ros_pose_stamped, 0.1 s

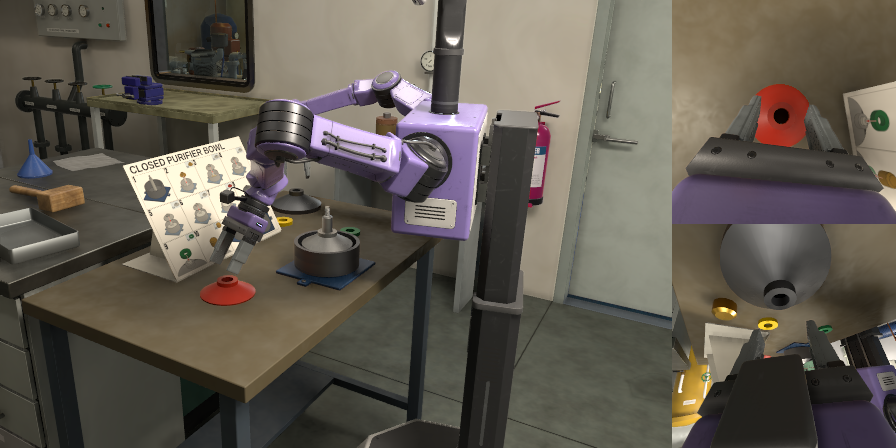R 537 -362 961, -25 50 -83, -89 -45 0, 62. L 475 272 926, 30 47 -83, 84 -55 0, 62. Base. Camera -102 1406 1471, 26 -90 -34, -96 -28 2
right_pose: {position: {x: 0.5368, y: -0.3624, z: 0.9607}, orientation: {x: -0.814, y: 0.500, z: 0.249, w: 0.156}}
right_gripper: {position: 0.0619}
left_pose: {position: {x: 0.4747, y: 0.2723, z: 0.9262}, orientation: {x: -0.841, y: -0.455, z: -0.256, w: 0.141}}
left_gripper: {position: 0.0621}
base: {forward: 0.0000, left: 0.0000, turn_left: 0.000}

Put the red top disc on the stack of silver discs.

right_pose: {position: {x: 0.5370, y: -0.3625, z: 0.9606}, orientation: {x: -0.814, y: 0.500, z: 0.250, w: 0.156}}
left_pose: {position: {x: 0.4752, y: 0.2714, z: 0.9002}, orientation: {x: -0.841, y: -0.455, z: -0.256, w: 0.140}}
